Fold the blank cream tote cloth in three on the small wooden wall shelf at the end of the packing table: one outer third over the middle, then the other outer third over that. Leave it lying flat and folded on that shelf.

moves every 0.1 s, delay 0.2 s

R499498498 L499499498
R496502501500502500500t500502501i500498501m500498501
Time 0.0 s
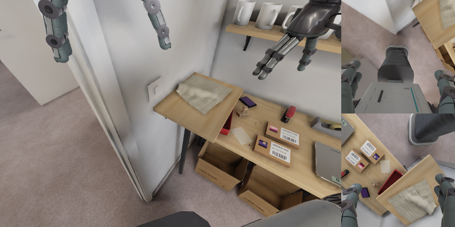C546 R577547341500600500404500473126t500425646i512574647m488574647e628506262 L477519305500600500596500528126t500575645i512426647m488426647e403483250

R490508505500506500500t500507503i500495502m500495502
R481517511500512500500t500501500i500499500m500499500
R472525517500517500500t500508503i500494502m500494502
R467530521501520500500t500499498i500501499m500501499
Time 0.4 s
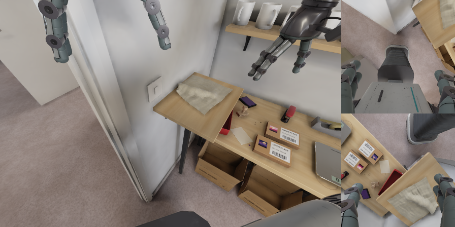C546 R574550343500600499402500479125t500429647i512571648m488571648e627505263 L477519305500600500596500528126t500575645i512426647m488426647e403483250

R465532523501522500500t500501500i500499500m500499500
R466532522501522500500t500506501i500495501m500495501e475489533
R465533522501523500500t500501499i500498499m500498499e479499538
R466532522501523501500t500501498e481507540
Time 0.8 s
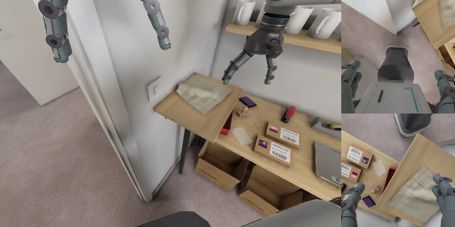C546 R562562352501600499400501505122t500430647i512570648m488570648e617496273 L477519305500600500596500528126t500575645i512426647m488426647e404483250

R467532522501522501500t500499498i500500498m500500498e483513541
R466533522501522501500t500502499i500498499m500498499e483519543
R465532523501523501500t500505501i500496501m500496501e482523543
R465532523501523501500t500513502i500490502m500490502e480525541
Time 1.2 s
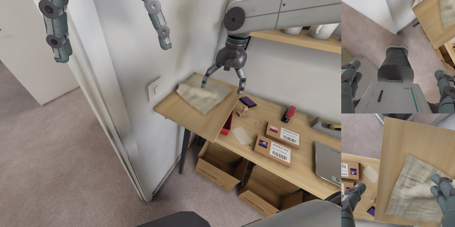C546 R546579363501600499409501542116t500433646i512567647m488567647e608498290 L477519305500600500596500528126t500575645i512426647m488426647e404483250

R465532523501523501500t500501500i500499500m500499500e479528540
R470531519501520500500t500507501i500494501m500494501e478524533
R477528514501515500500t500495498i500503498m500503498
R486523508501509501500t500503500i500497500m500497500
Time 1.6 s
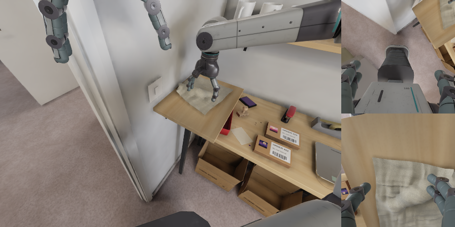C546 R531594373501600499428501569103t500440647i512561648m488561648e600508308 L477519305500600500596500528126t500575645i512426647m488426647e404483250

R494518503t500495499i500503499m500503499
R499514499t500496499
R500510498t500496499
R500505499
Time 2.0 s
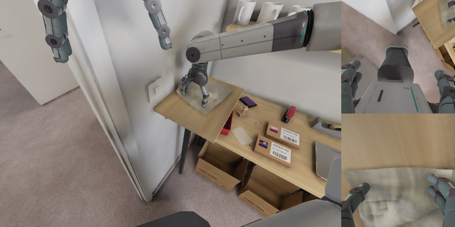C546 R526603376500600499436501577103t500440647i512560647m488560647e594512314 L478519305500600500596500528126t500575645i512426647m488426647e404483250

Ri500501500
Rt500499500i500502500m500502500
Rt500499500
Rt500499500m500502499
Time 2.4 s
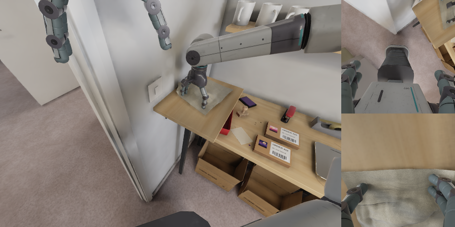C546 R526605377500600500436499577108t500436645i512562647m488562647e593513316 L477519305500600500596500528126t500575645i512426647m488426647e404483250

Ri500502499
R501504496500498499500
R501503492500494499500m500500499
R502503485499489500500i500502500m500499500
R503502477500484500500
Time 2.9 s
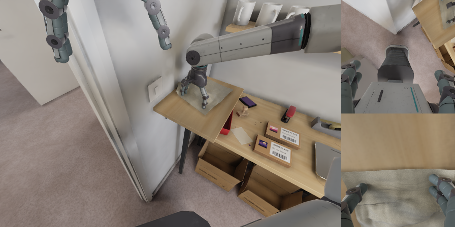C546 R526605377500600500435500576110t500436645i512563646m488564646e593513315 L477519305500600500596500528126t500575645i512426647m488426647e404483250

R504501472500483500500
R502501470500485500500t500498500
R501501471500488500500i500499501
R500501472500490500500t500498500
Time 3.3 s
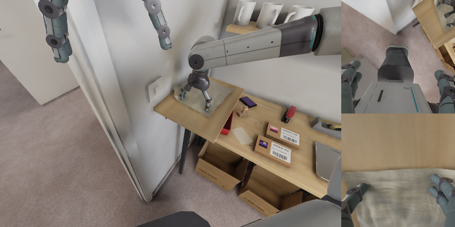C546 R527605369500600500422500562110t500437646i512565646m488563646e598513312 L477519305500600500596500528126t500575645i512426647m488426647e404483250

R499501477500493500500t500498500
R499501483499495500500t500498500
R500501489499497500500t500498500i500499500
hold
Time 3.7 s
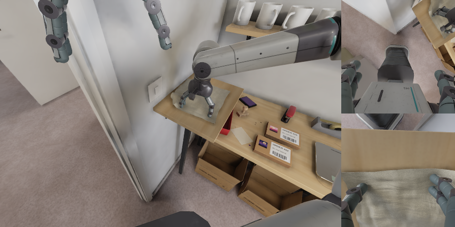C546 R526605359500600501413500550110t500436646i512564647m488563646e602512309 L477519305500600500596500528126t500575645i512426647m488426647e404483250

hold
hold
R500497498
R501492499
R502487507
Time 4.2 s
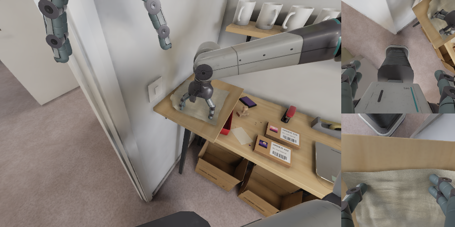C546 R526605356500600500412500548110t500436646i512563647m488563646e603512308 L477519305500600500596500528126t500575645i512426647m488426647e404483250

R503485515t500501500
R505489526
R507494534
R507499535
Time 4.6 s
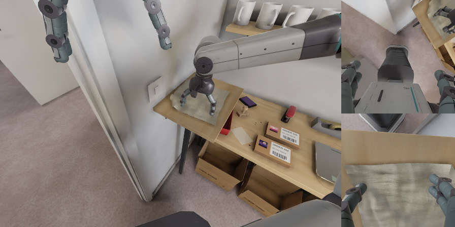C546 R527601359500600500412500548111t500434646i512563647m488563646e603512308 L477519305500600500596500528126t500575645i512426647m488426647e404483250

R506502530
R504508519
R502511508
R500510502
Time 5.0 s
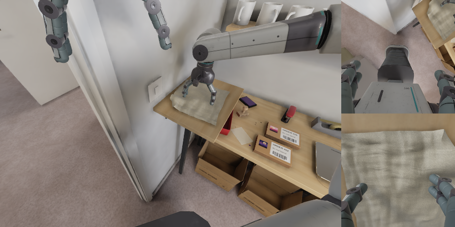C546 R531600374500600499412500548110t500436646i512563647m488563646e599514312 L477519305500600500596500528126t500575645i512426647m488426647e404483250

R499506500
R499503500
hold
R500501499t500501500
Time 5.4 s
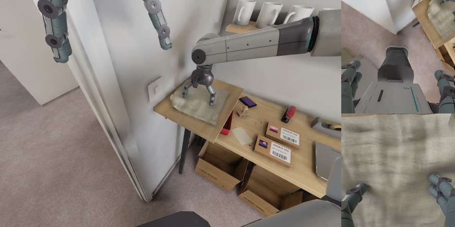C546 R531605377500600500412500548110t500435646i512563647m488563646e597515314 L477519305500600500596500528126t500575645i512426647m488426647e404483250

hold
hold
R504501496500497500500
R508501492500493499500t500502500
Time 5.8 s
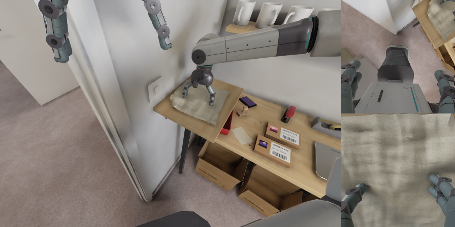C546 R531605378500600500412500548110t500435645i512563647m488563646e597515314 L477519305500600500596500528126t500575645i512426647m488426647e404483250

R516501486500486499500
R522501481500480500500
R525501480500475500500
R524501481500472500500t500499500
